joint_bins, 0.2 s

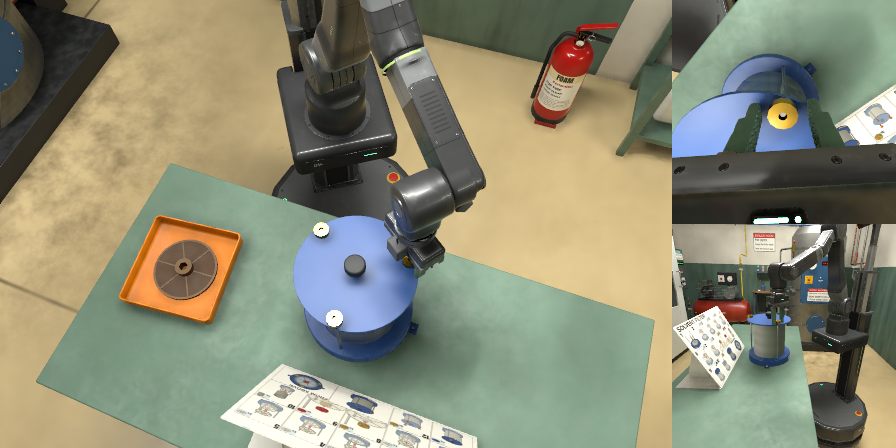R joints -13 31 84 0 65 83, 547 47 240, 0 0 -100, 94 34 0, 47. Torso joints 466. Base. Camera 917 -111 1170, -45 4 -89, 20 98 -6

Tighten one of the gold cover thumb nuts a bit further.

129 124 123 128 138 121 108 128 128 128 128
